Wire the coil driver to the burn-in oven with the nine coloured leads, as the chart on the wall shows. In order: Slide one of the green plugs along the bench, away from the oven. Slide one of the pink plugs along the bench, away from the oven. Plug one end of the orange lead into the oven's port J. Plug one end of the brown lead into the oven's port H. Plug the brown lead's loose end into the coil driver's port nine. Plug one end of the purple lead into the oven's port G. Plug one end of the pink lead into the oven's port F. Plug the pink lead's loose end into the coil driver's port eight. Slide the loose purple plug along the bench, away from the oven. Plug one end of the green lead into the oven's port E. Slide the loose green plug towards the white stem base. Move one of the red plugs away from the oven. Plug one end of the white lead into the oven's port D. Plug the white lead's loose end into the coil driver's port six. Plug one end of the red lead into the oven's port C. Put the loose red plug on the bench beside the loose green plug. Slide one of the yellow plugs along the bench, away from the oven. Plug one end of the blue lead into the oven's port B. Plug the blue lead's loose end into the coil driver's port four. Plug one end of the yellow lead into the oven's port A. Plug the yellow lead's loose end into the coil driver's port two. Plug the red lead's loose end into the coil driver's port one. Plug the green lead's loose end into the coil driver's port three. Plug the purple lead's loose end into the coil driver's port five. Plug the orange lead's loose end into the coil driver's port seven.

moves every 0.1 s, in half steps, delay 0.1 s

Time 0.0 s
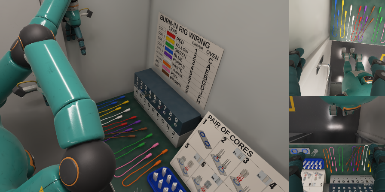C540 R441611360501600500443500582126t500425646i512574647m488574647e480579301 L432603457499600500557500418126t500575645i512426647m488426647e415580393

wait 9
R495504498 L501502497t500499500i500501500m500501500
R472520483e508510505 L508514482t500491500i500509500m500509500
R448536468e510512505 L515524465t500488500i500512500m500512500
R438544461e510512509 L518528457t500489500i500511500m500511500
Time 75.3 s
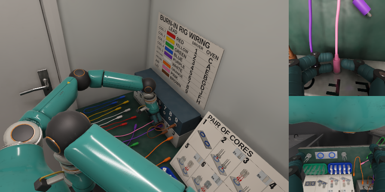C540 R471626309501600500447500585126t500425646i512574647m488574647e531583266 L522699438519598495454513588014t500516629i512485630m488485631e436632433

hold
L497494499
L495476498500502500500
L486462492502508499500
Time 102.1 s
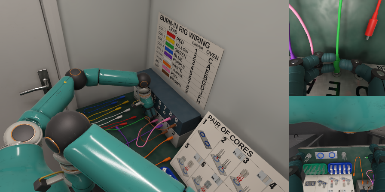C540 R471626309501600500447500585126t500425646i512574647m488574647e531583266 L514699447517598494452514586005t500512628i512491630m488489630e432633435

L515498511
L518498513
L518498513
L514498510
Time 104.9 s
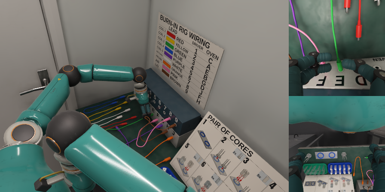C540 R471626309501600500447500585126t500425646i512574647m488574647e531583266 L507691443516598492476512596017t500518629i512483630m488483630e425630436

L430492445503556501500
L428502433503554501500
L430504428504550500500
L437508423504546500500
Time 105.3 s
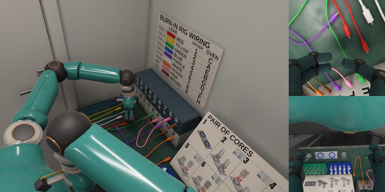C540 R471626309501600500447500585126t500425646i512574647m488574647e531582266 L491689431511599489518509598017t500518629i512483630m488483630e411626437

L451512414503546501500
L468514408502548499500
L486516405502546499500e519500499
L502518401502544499500e543504501
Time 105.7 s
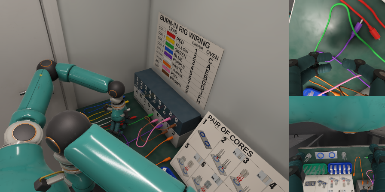C540 R471626309501600500447500585126t500425646i512574647m488574647e531582266 L481692412508599489551506586017t500518629i512483630m488483630e404625437

L509518403502542499500e554508501
L510516413502538499500
L509512433502530499500
L507508455499520498500
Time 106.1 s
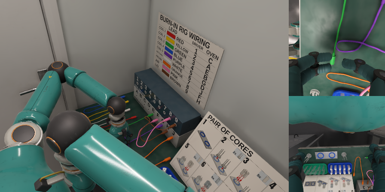C540 R471626309501600500447500585126t500425646i512574647m488574647e531584266 L483695392505599489574504567017t500518629i512483630m488483630e415627437

L502506476499510498500
L500502494
hold
hold
L504520500499500503500
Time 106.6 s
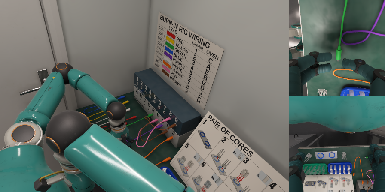C540 R471626309501600500447500585126t500425646i512574647m488574647e531583266 L483696387506599488579503562017t500518629i512483630m488483630e419628437

L508538499499502503500
L508542499
L504538499
L502532499
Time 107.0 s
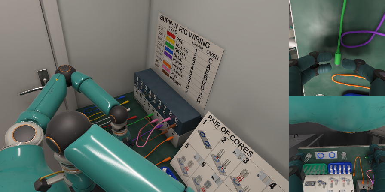C540 R471626309501600500447500585126t500425646i512574647m488574647e531583266 L484703387504599488579504561017t500518629i512483630m488483630e422631437

L500526500
L500516500
hold
hold
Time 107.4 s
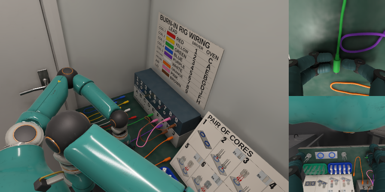C540 R471626309501600500447500585126t500425646i512574647m488574647e531583266 L485708387505599488579504561017t500517629i512484629m488483630e423633437

Li500499502
Lt500497501i500502502m500504500
Lt500496501i500503502
Lm500505500
L498504501t500497500i500504501m500505500
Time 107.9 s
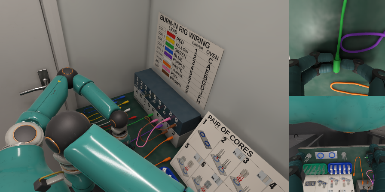C540 R471626309501600500447500585126t500425646i512574647m488574647e531583266 L485708387505599488579504561013t500515629i512485629m488485630e423634437

Lt500502500i500504501m500500501
Li500504501m500499500
L501506502t500499499i500500501m500503498
Lt500491496i500504498m500508496
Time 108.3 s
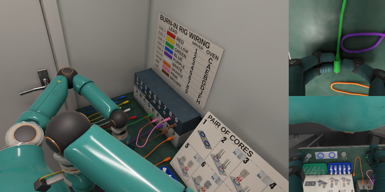C540 R471626309501600500447500585126t500425646i512574647m488574647e531583266 L484708387504599488579504561010t500515629i512489629m488487631e423633437

Lt500486492i500508496m500512494
L501504502t500486491i500510495m500512493
Lt500487493i500510496m500512494
L500504500t500487493
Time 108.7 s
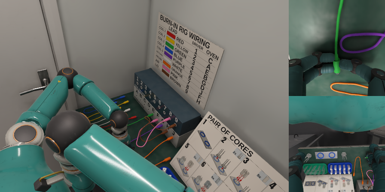C540 R471626309501600500447500585126t500425646i512574647m488574647e531583266 L484708387504599488579504561005t500512628i512489628m488489630e423634437

Lt500487492i500511495
Lm500513493
L500506500
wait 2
L498494490500508500500
L495484474500516500500
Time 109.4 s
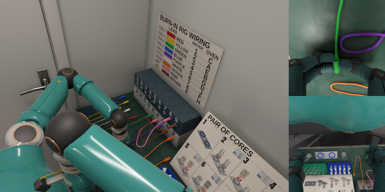C540 R471626309501600500447500585126t500425646i512574647m488574647e531583266 L484708387504599488580504560005t500511628i512489629m488489630e423634437

L493484453500526500500
L492494439500534500500
L493506447500530500500
L495514463500520500500e528506494
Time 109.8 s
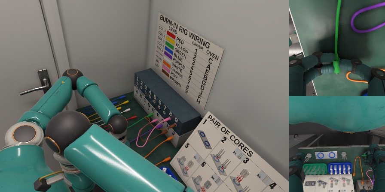C540 R471626309501600500447500585126t500425646i512574647m488574647e531583266 L483706376502599487590504542005t500511628i512489629m488489630e428634436

L497512482500510500500
hold
hold
hold
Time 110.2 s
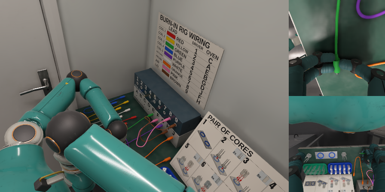C540 R471626309501600500447500585126t500425646i512574647m488574647e531583266 L482707373501599487593504536005t500511628i512489629m488489630e433635435

hold
Lt500491495i500507497m500509496
Lt500499499i500500499m500501499
Lt500505501i500495501m500495500
Lt500506501i500494501m500494500
Lt500506501i500494501m500494500
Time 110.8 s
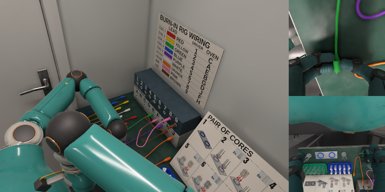C540 R471626309501600500447500585126t500425646i512574647m488574647e531583266 L482707373501599487593504537010t500514629i512487629m488487630e432635435

Lt500503501i500495502m500497501
Lm500499500
L498498501m500501500
L496480501m500501500
